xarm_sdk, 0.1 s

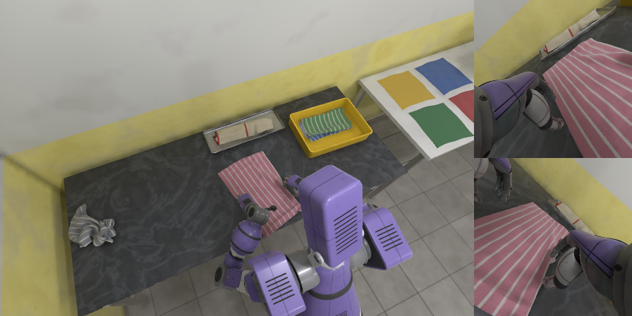R 407 -126 86, 3 1 -100, 95 32 3, 46, tips 15 16 124, 21 77 125, 4 78 125, -12 78 121. L 415 111 78, 3 0 -100, -99 -12 -3, 46, tips 15 -17 125, 21 -78 126, 4 -78 125, -12 -78 122. Base. Camera 48 311 1308, 45 -18 -87, -37 -93 0
right.set_servo_cartesian([407.4, -125.7, 86.0, 178.3, 0.0, 108.8])
right.set_gripper_position(409)
right.move_thumb(15.0, 16.0, 124.1)
right.move_index(21.0, 76.8, 124.9)
right.move_middle(3.7, 77.5, 125.4)
right.move_ring(-12.3, 77.9, 121.5)
left.set_servo_cartesian([415.2, 110.8, 77.8, -178.2, -0.3, -83.2])
left.set_gripper_position(408)
left.move_thumb(15.1, -16.5, 124.7)
left.move_index(21.1, -77.6, 125.8)
left.move_middle(3.8, -77.5, 125.4)
left.move_ring(-12.5, -77.9, 121.7)
base.move(0.0, 0.0, 0.0)

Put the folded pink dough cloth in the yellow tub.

right.set_servo_cartesian([421.6, -118.1, 86.0, 178.3, 0.0, 103.3])
right.set_gripper_position(410)
right.move_thumb(15.0, 15.8, 124.1)
right.move_index(21.0, 76.9, 124.9)
right.move_middle(4.5, 77.2, 125.4)
right.move_ring(-12.3, 77.5, 121.4)
left.set_servo_cartesian([415.3, 110.9, 77.7, -178.2, -0.3, -83.2])
left.set_gripper_position(407)
left.move_thumb(15.0, -16.6, 124.7)
left.move_index(21.0, -77.6, 125.8)
left.move_middle(3.8, -77.6, 125.4)
left.move_ring(-12.1, -77.6, 121.3)
base.move(0.0, 0.1, 0.0)
